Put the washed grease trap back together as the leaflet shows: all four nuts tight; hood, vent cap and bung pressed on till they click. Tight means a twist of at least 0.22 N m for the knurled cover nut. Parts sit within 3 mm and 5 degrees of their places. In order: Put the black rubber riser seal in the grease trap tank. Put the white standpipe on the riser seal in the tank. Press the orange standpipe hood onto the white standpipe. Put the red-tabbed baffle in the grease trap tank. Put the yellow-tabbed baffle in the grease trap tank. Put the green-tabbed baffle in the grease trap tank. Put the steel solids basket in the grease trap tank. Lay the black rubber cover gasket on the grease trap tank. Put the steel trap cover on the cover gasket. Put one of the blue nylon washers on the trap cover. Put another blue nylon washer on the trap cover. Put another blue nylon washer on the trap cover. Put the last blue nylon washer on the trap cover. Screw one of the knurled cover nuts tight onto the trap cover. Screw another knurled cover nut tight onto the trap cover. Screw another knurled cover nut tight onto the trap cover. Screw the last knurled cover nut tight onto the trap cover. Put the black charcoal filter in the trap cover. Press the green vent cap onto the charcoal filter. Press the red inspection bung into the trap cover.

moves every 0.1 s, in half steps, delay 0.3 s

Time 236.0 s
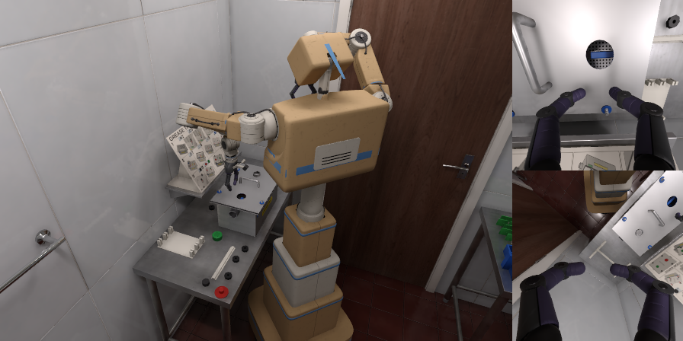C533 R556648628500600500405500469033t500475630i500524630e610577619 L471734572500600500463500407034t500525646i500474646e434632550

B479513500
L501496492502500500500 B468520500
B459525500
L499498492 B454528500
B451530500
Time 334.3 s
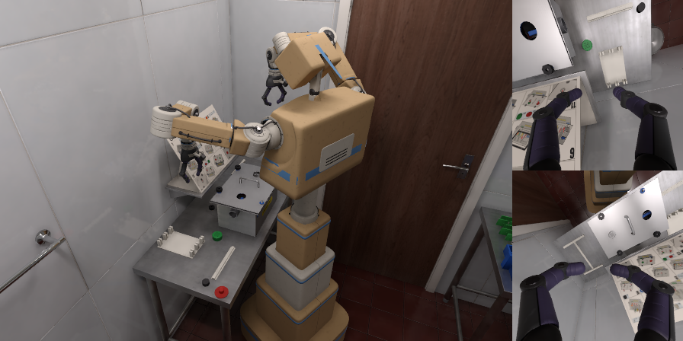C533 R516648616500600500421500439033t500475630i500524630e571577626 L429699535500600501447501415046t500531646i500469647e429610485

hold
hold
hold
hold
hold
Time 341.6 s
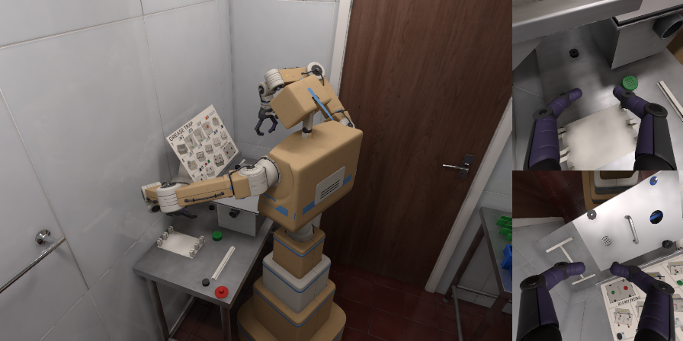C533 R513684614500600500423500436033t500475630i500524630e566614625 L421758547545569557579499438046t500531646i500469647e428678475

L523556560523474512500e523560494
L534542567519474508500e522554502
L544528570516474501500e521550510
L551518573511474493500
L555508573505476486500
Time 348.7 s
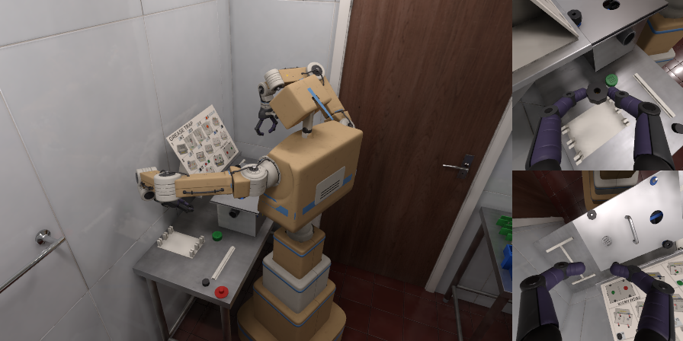C533 R513684614500600500423500436033t500475630i500524630e566614625 L424738537556572542560500420027t500522646i500478646e427663475

B493497505
B482491512
B470484521
B459478529
B450473536
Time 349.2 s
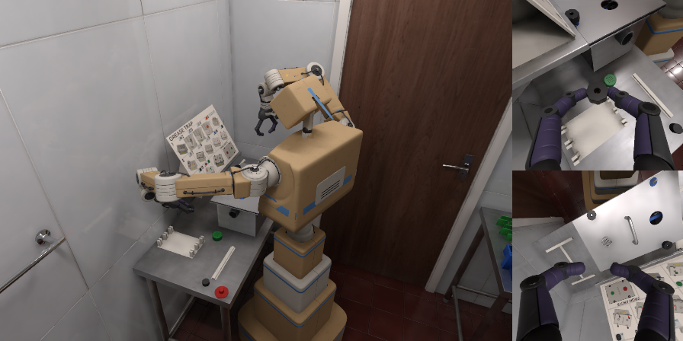C533 R514685612501600500424500435033t500475630i500524630e568614624 L427739534556572542561499421027t500522646i500478646e432663471

B447471539
B446471540
B446471539
B452474534
B462480527
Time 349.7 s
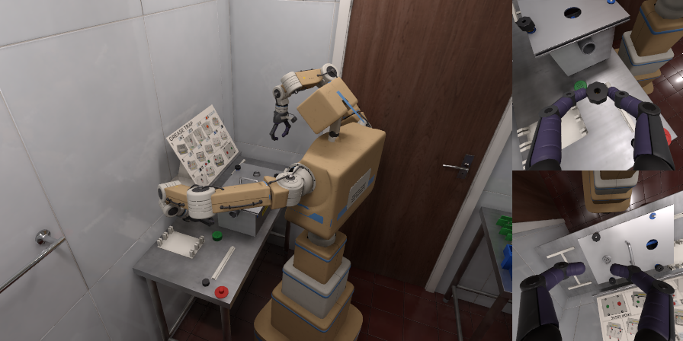C533 R533684599500600500433500426033t500475630i500524630e584614618 L456738510549572549570500429027t500522646i500478646e467663449

B473486520
B486493510
hold
hold
hold
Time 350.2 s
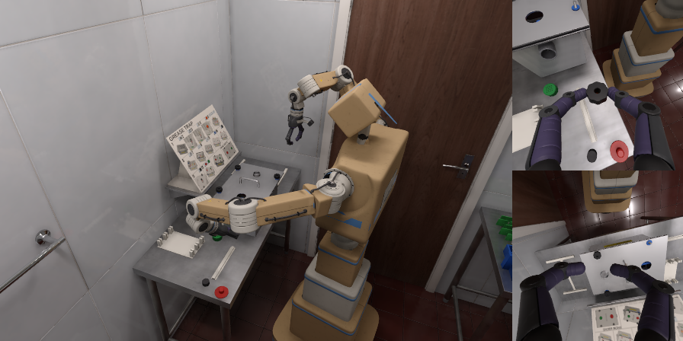C533 R546684591500600500440500420033t500475630i500524630e594614614 L478738496545572553576500435027t500522646i500478646e493663438

L508494499
hold
hold
hold
L507482513
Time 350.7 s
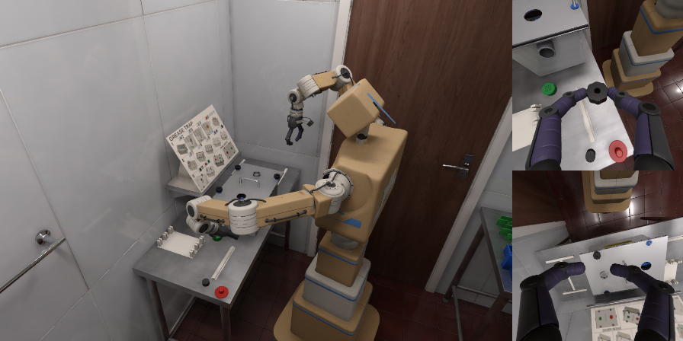C533 R546684591500600500439500420033t500475630i500524630e595614615 L477738496545572553576500435027t500522646i500478646e494663437

L518466528502502498500
L531464555502504498500
L543474576502504496500
L550482589504506496500
L550486589505506494500
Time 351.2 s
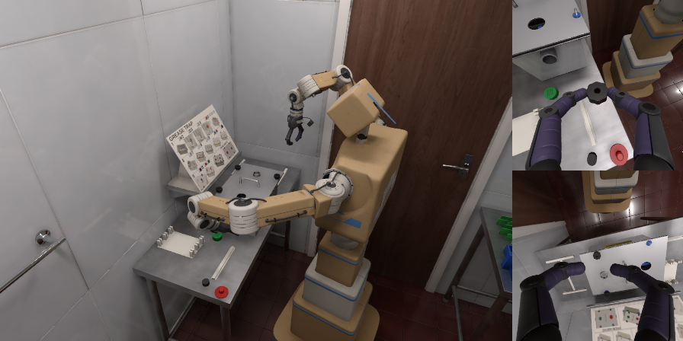C533 R545684591500600500439500420033t500475630i500524630e595614615 L480734502546571553575500434027t500522646i500478646e494662437

L548484589509508493500
L548480589511512489500
L546474585513514487500e486506563
L546466585513514489500
L546460585511510491500
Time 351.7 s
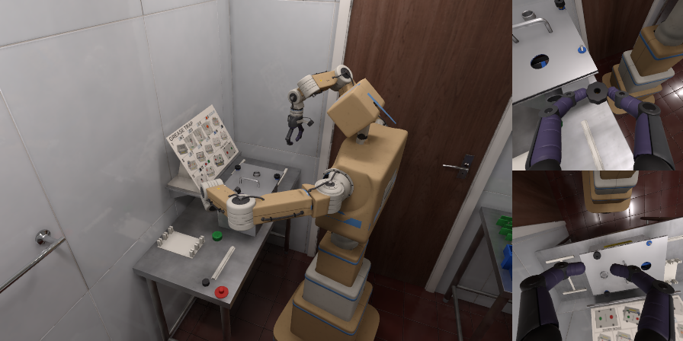C533 R545684592500600500439500420033t500475630i500524630e595614615 L493729527556564552569499428027t500522646i500478646e491666447

L549460583509508493500
L549472579507506495500
L544488570505504494500
L530508547504502496500
L516520524
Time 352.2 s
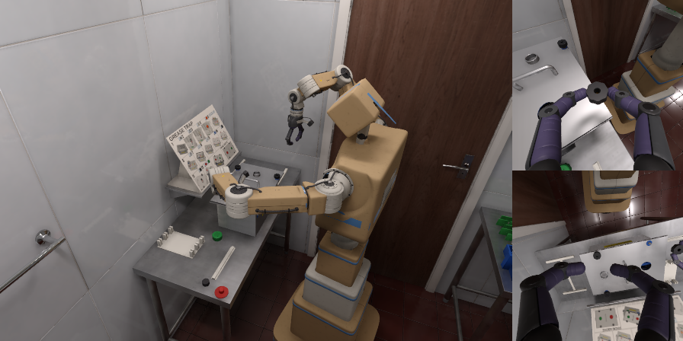C533 R545684592500600500439500420033t500475630i500524630e595614615 L503721547564556552563500422027t500522646i500478646e489667462

L507516507502500500500
hold
hold
hold
hold
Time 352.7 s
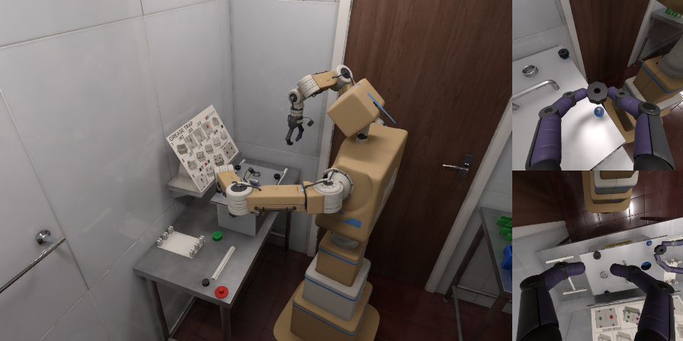C533 R545684592500600500439500420033t500475630i500524630e595614615 L507724553566554552562500421027t500522646i500478646e489671467

hold
hold
L506498501
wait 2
L504496498
hold
L502506498
L498522496502500502500
L497536494504500504500
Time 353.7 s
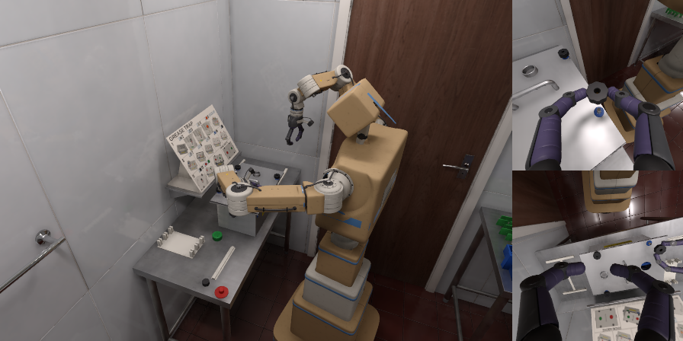C533 R545684592500600500439500420033t500475630i500524630e595614615 L507724553566554552562500421027t500522646i500478646e489671467

L498542496
L502538498
L504526500
L504518500
L504516498
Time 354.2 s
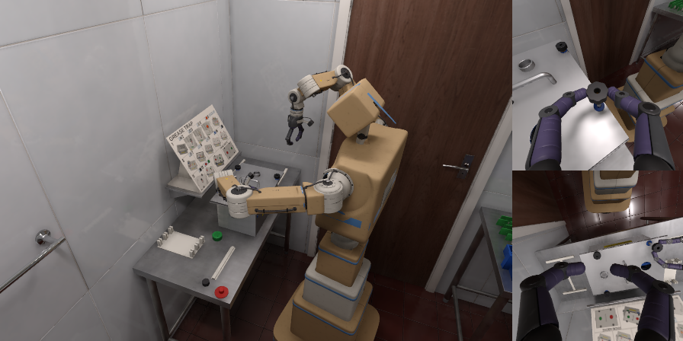C533 R545684592500600500439500420033t500475630i500524630e595614615 L506733553565554553562502421027t500522646i500478646e489675468

L504514498
L502514500
L502510500
hold
hold
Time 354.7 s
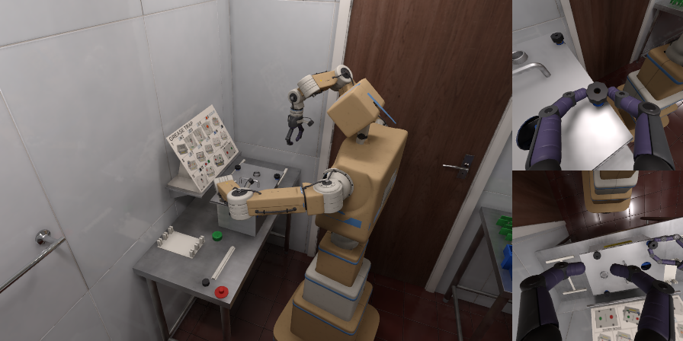C533 R545684592500600500439500420033t500475630i500524630e595614615 L506739553565554553562502421027t500522646i500478646e490677469

L520496500491500513500t500490497i500515496e496478498
L538496502479500526500t500496499i500505499e494470501
L550494501475502530500t500502500i500499500e499468508
L554494505475504530500t500506501i500500499e502468526
L517494516475502532500t500507501i500501499
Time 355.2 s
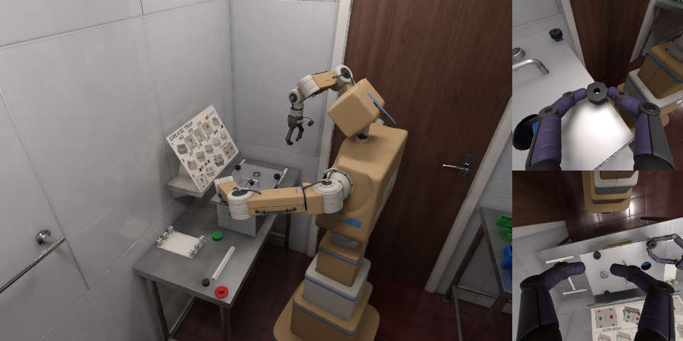C533 R545684592500600500439500420033t500475630i500524630e595614615 L507739552561560551562503422027t500520645i500476647e489674468

L473494528475500532500
L433494512475500532500t500502500
L421494485475502532500t500502500
L461494466475500532500
L521494466475500532500t500492499
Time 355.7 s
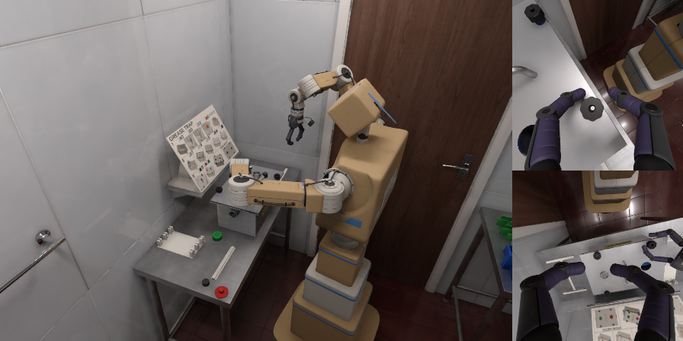C533 R546684592500600500440500420033t500475630i500524630e595614615 L507739556540586532560502420038t500529646i500474646e491664481

L577496489475502534500t500497500
L594494521475502534500t500499500e543466598
L558496544473502530500t500501500e565464625
L498498540475502528500i500510499e570464609
L438496514486500519500i500504499e539472552
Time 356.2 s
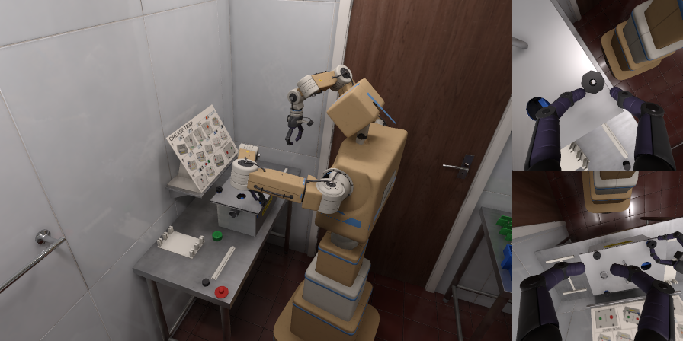C533 R545684591500600500439500420033t500475630i500524630e595614615 L509739551516598514560502420043t500526646i500466648e495655493

L415496480495500508500i500501500
L452496457
L512498459t500491499
L572498487t500497500
L591498516
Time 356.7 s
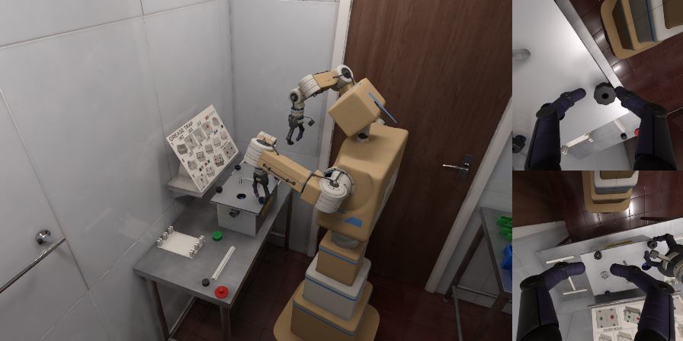C533 R546684592500600500440500420033t500475630i500524630e595614614 L502739554500600499559499420041t500532647i500475646e502649503

L553498537
L493498535t500501500i500509498
L433498510
L414500478i500501500
L454498458e475494462
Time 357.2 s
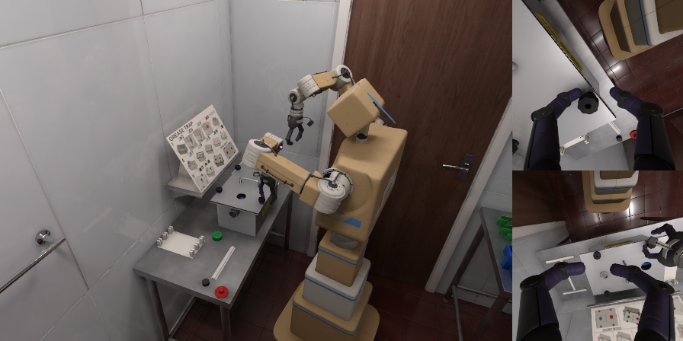C533 R546684592500600500439500420033t500475630i500524630e595614615 L513739555500600500559500419038t500526646i500472647e505650507

L514498461t500492499e481494468
L572498487t500497499e500494498
L589496518t500499500
L553496539
L491498535i500510498
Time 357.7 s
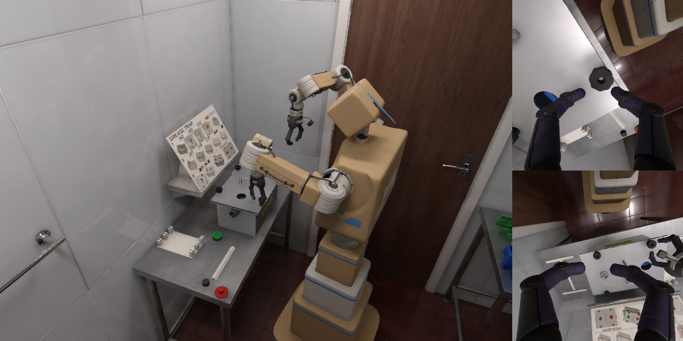C533 R545685592500600500439500420033t500475630i500524630e595614615 L505739550500600500559500419036t500527646i500474647e501649501

L435500510i500504499
L414500478i500501500
L452498457
L514498461t500492498
L572498487t500498499
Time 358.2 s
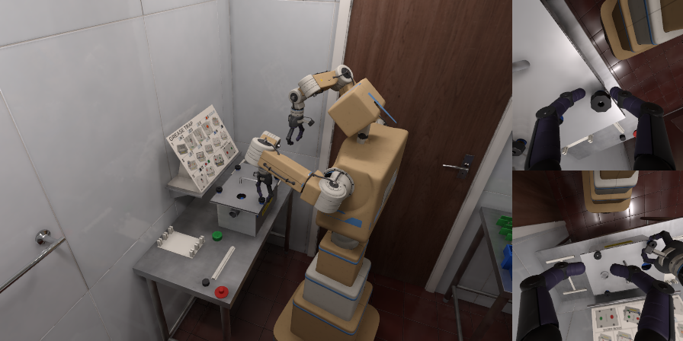C533 R546684592500600500440500420033t500475630i500524630e595614615 L506739556501600499559499419041t500533647i500474646e503649505

L591496518
L553496539e530502545
L491498535i500509498e523500532
L433498510i500503499e502498502
L412498478i500501500
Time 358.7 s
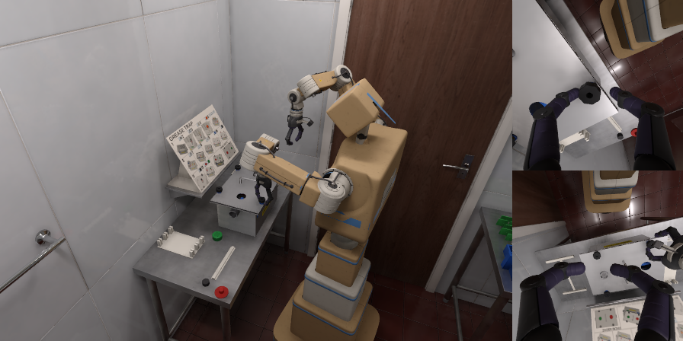C533 R546684592500600500439500420033t500475630i500524630e595614615 L514739554500600500559500419039t500527646i500471647e504650506

L452498457t500498500
L516500461t500492499
L572498487
L591496516t500499500
L551496537
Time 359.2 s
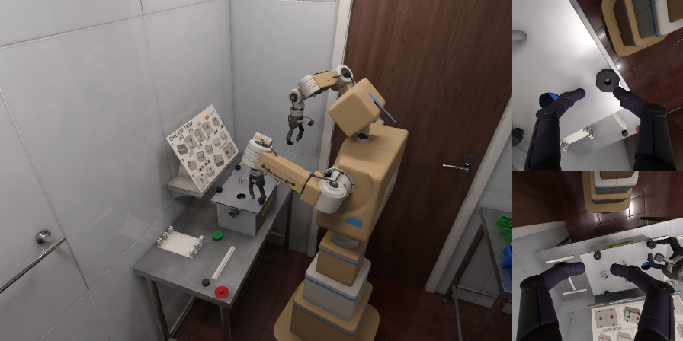C533 R545685592500600500440500420033t500475630i500524630e595614615 L502739551500600500559500419037t500528646i500474647e501649501

L491498535t500501500i500510498
L433498510i500503499
L413498480
L452498457e477492464
L512498461t500492499
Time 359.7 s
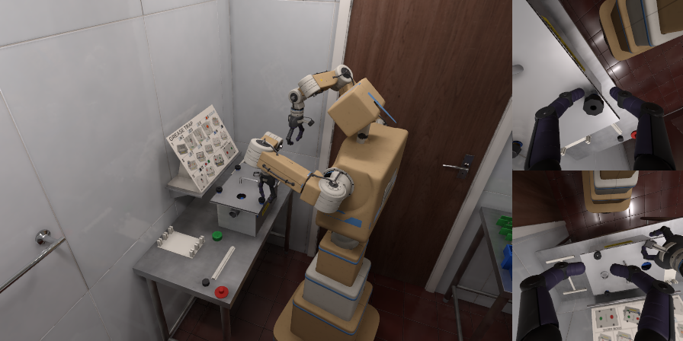C533 R546684592500600500439500420033t500475630i500524630e595614615 L510739557500600499559499419036t500527646i500474647e504650507

L572498487t500497500
L591496518t500499500
L551498537
L491498535i500509499
L433498510
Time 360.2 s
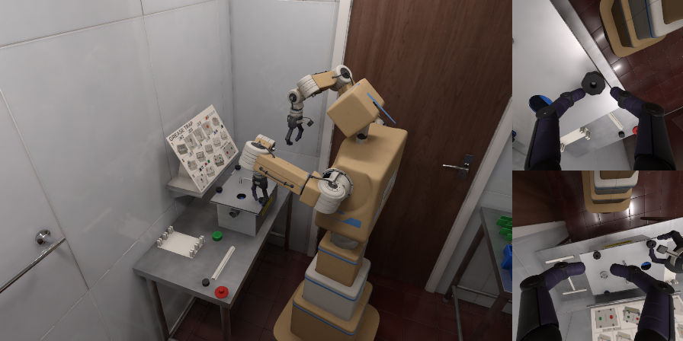C533 R545684592500600500439500420033t500475630i500524630e595614615 L509739551499600500559501419043t500526646i500467647e502649504

L413498480i500501500
L454498458
L514498461t500492499e481494468
L570498486e502494500
L591496518t500499500e521498532
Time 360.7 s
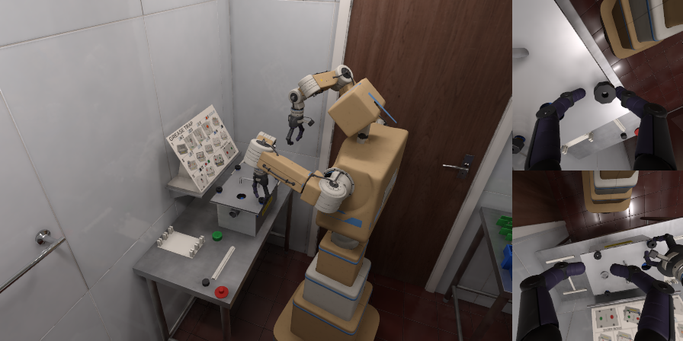C533 R546684592500600500440500420033t500475630i500524630e595614615 L502739554500600499559499419040t500531647i500474646e501650503

L553498537t500501500
L491500535t500501500i500509499
L433498510i500503500
L414498478i500501500
L454498458
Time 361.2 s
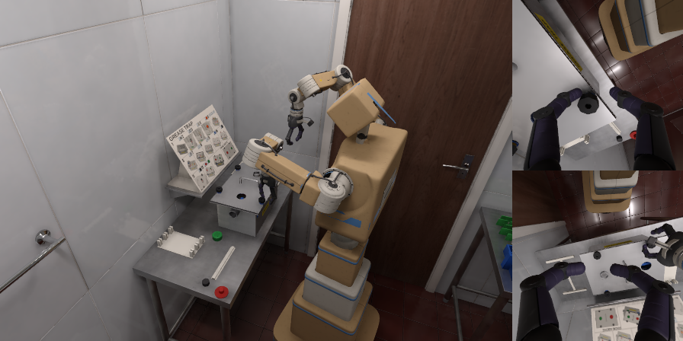C533 R546684592500600500439500420033t500475630i500524630e595613615 L513739555500600500559500419038t500526646i500472647e505649507

L514498461t500492499
L572496487
L589496514t500499500e521496530
L540498522
L475498510i500510498
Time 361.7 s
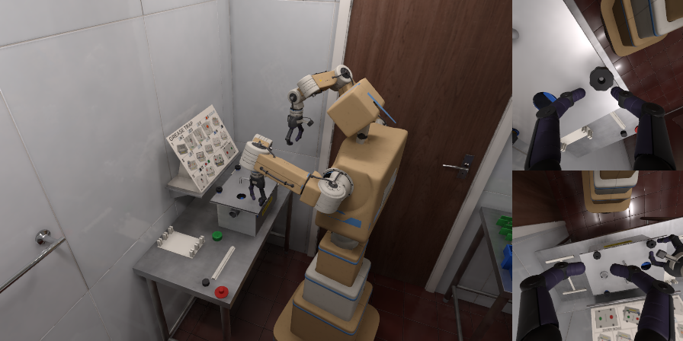C533 R545685592500600500439500420033t500475630i500524630e595614615 L505740550500600500559500419036t500527646i500474647e501649501

L460498500i500506499
hold
L498498496i500501500
Li500499500
L508496499
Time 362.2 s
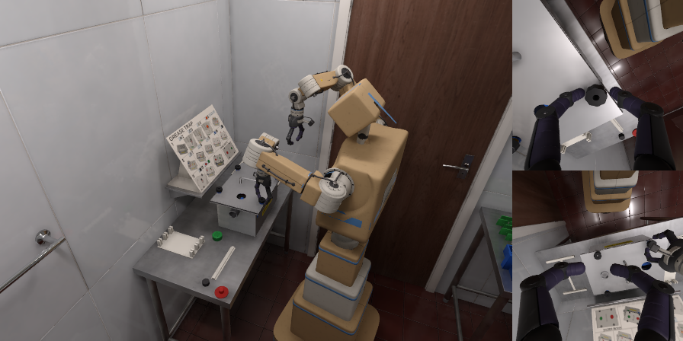C533 R546684592500600500440500420033t500475630i500524630e595614615 L508739554500600500559500419035t500526646i500475646e503649504

L534496497
L554498499
L527498513
L479498526
L433498510
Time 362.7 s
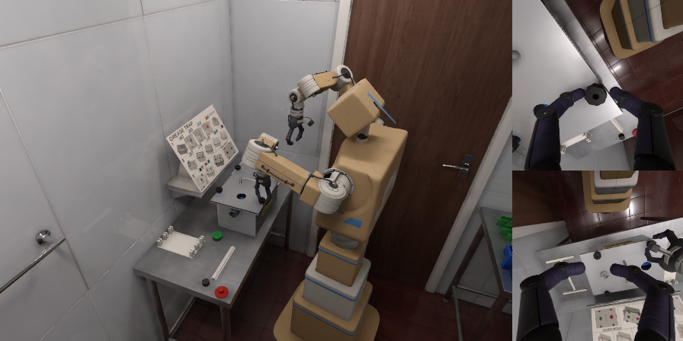C533 R545684592500600500439500420033t500475630i500524630e595614615 L513739553500600500559500419038t500526646i500471647e503649505

L416498478502500500500
L454496458
L510498459e481492468
L568498486
L591496516
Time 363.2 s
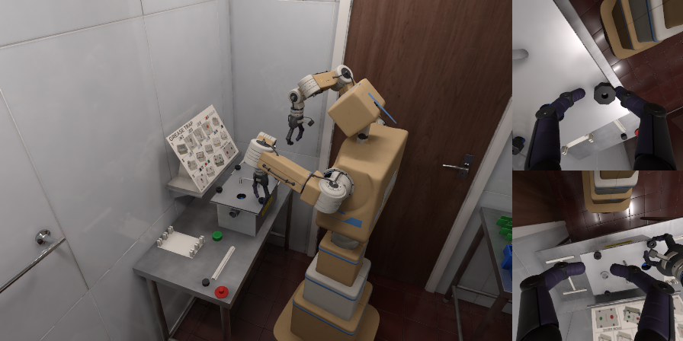C533 R546684592500600500440500420033t500475630i500524630e595614615 L502739554500600500559500419041t500531647i500474646e501650502

L553498539
L491498535i500509499
L433498510
L414498478i500501500
L454498458
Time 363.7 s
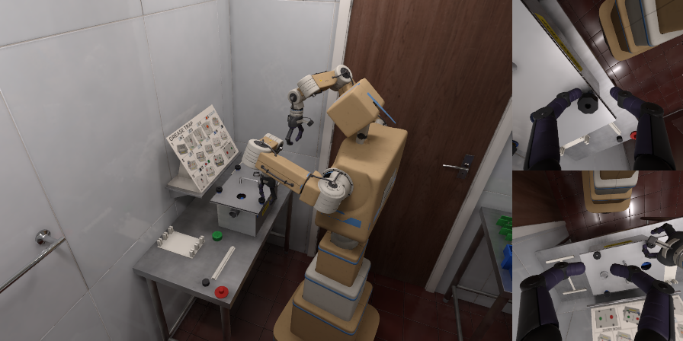C533 R546684592500600500439500420033t500475630i500524630e595614615 L513739555500600500559500419038t500527646i500472647e504650507

L514498461t500492499
L570498486t500498499e504492502
L591496516e523498534
L553496539t500501500e530502545
L491498535i500510498
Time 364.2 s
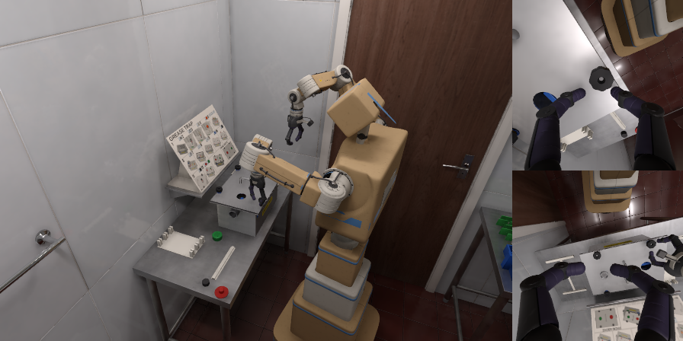C533 R545685592500600500439500420033t500475630i500524630e595614615 L505740550500600500559500419036t500526646i500474647e501649501

L433498510i500504499
L414500478i500501500
L454498458
L512498461t500492499
L572498487
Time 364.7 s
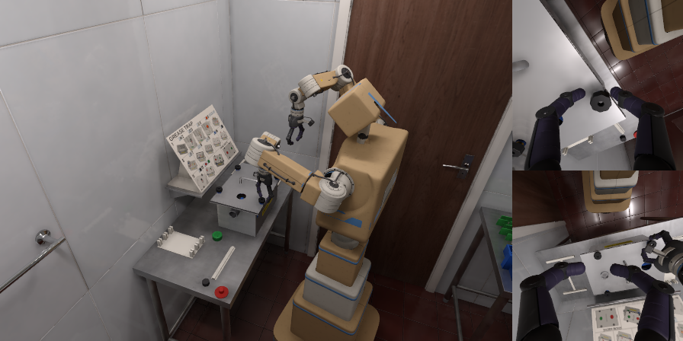C533 R546684592500600500440500420033t500475630i500524630e595614615 L506739556501600500559499419042t500533647i500474646e503649505

L591498516t500499500
L551498537
L491498537i500510498
L433498510i500504499e504498504
L414498478i500501500
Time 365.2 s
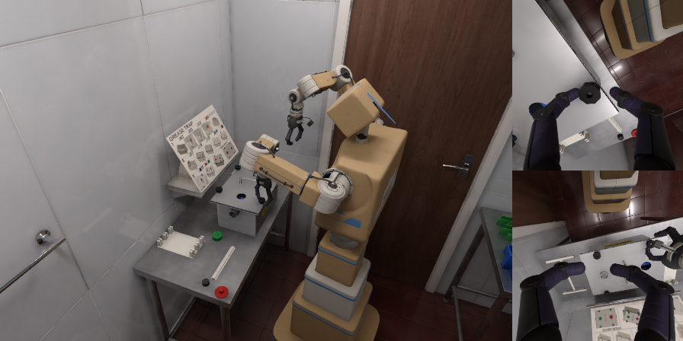C533 R545684592500600500439500420033t500475630i500524630e595614615 L514740553500600501559501419041t500526646i500468647e503650506

L452496457
L516498461t500493499
L569498488
L591498518
L551498537
